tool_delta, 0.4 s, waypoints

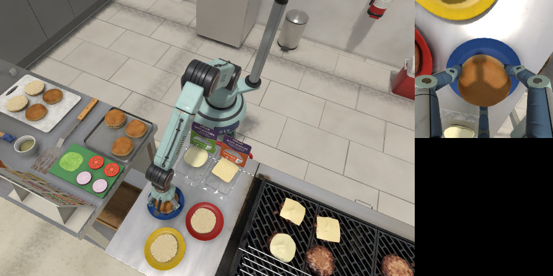R -116 1083 384, 0 100 0, -78 0 62, 86, tips 0 -52 147, 44 25 147, -44 25 147. Base. Camera 1121, 5 84 54, 100 -5 0

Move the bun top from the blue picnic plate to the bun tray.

R500500480500500499483t500503500i497498500m504499500 B500500500
